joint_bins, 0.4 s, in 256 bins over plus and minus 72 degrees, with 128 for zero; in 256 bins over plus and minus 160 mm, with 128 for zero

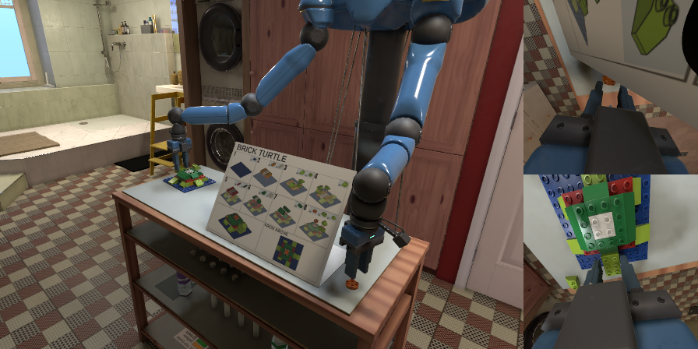R joints 45 37 52 0 -89 -130, 477 -619 69, -1 -1 -100, 100 -8 -1, 35. L joints 9 35 54 2 -90 -116, 628 289 62, -1 -4 -100, -95 30 0, 29. Torso joints 760. Base. Camera 1262 534 554, -70 -61 -36, -66 76 0

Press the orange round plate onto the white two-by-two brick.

128 128 136 128 120 128 94 127 130 123 128 131 129 80 128 128 128 128
